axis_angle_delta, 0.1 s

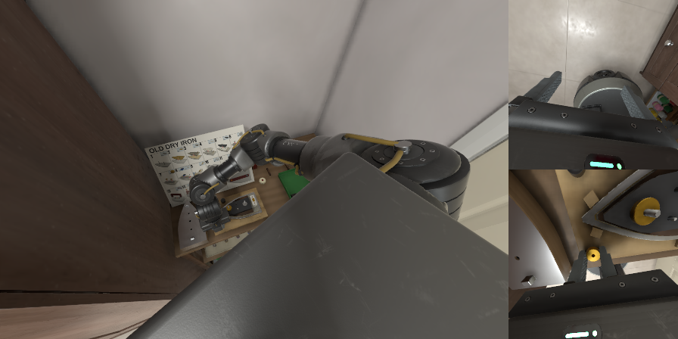R 389 -83 829, 0 0 -100, -29 -96 0, 23. L -57 452 569, 0 0 -100, 93 -36 0, 110. Base. Head -40 55. Camera 106 -46 1608, 44 -37 -82, -64 -77 0

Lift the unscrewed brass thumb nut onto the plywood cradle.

right position: 0.0 0.0 0.0; rotation: -0.57 0.69 -0.45 0.1; gripper: 3.6
left position: 0.0 0.0 0.0
base: 0.0 0.0 0.0
